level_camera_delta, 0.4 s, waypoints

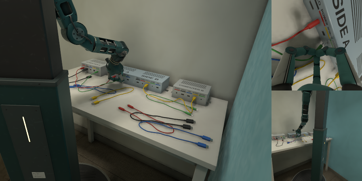R -80 418 1025, 24 88 41, 96 -26 1, 1, tips 0 -10 137, 5 3 134, -9 5 137. Base. Camera 454, 2 43 90, 100 -5 0

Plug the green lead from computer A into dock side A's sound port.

R494500490500500500499t500507495i495497496m509495493 B500500499
